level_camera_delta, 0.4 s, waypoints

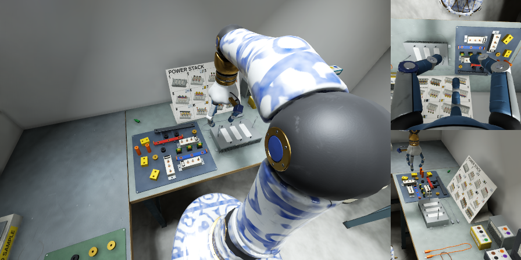R 86 406 410, 0 100 0, -98 0 19, 62, tips 0 -39 146, 33 20 147, -34 20 147. Base. Camera 690, 0 76 65, 100 0 0

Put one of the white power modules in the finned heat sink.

R453584487500559500499i500500500m501499500 B500500500
